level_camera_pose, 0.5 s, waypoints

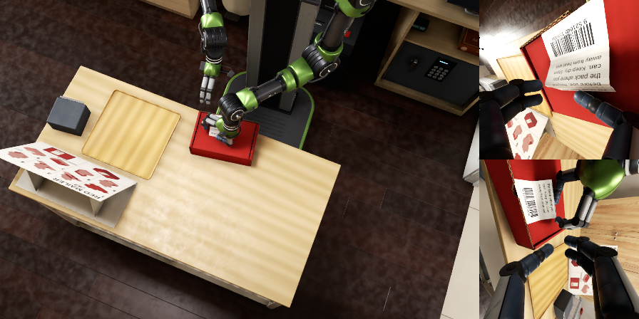R -101 1620 791, -20 55 -81, -13 -84 -53, 16, tips 0 -17 145, 12 16 147, -12 16 147. L -83 1687 688, -54 82 19, 62 54 -58, 42, tips 0 29 129, 12 -30 130, -12 -30 131. Base. Camera 2548, 1 95 32, 100 -1 0
R475905448480555419487416447016t500500500i500500500m500500500 L479922422446582519562554442042t500500500i500500500m500500500 B500500500

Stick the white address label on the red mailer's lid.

R475905448480554419487416447016t500501500i500499499 L491911421446582519562554442047t500505502
